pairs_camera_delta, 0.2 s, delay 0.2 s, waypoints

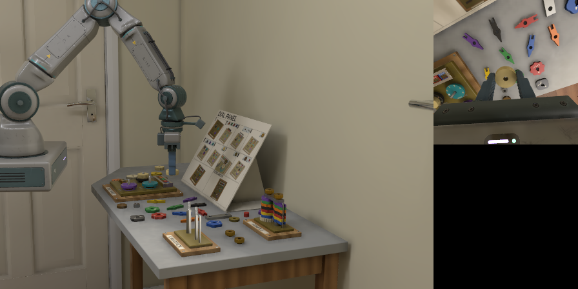R -137 77 1770, -1 99 17, 6 17 -98, 38. Base. Camera 513, 1 -98 -18

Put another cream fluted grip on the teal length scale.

position x=-60 y=-9 z=+107 rotation rx=+0.1 ry=-0.5 rz=+0.1 grip=-38 | base forward=+0 left=+0 turn_left=+0.0
